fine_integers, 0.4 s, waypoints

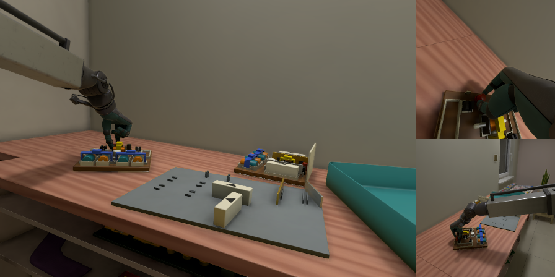R 857 -88 40, -1 -1 -100, 96 -27 -1, 0, tips 17 35 122, 16 64 123, 7 32 70, -8 28 65, -16 31 56. Base. Camera -6 -466 244, 98 7 -18, 8 -99 6
85699,-8830,4003,25007,18951,-234,0,1689,3451,12206,1599,6412,12255,661,3213,7035,-777,2831,6499,-1646,3050,5626,0,0,0

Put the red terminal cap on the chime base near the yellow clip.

85862,-8874,4261,25007,18950,-238,348,1677,3077,12175,1594,6732,12271,653,3213,7089,-745,2917,6450,-1621,3073,5744,2,-12,1
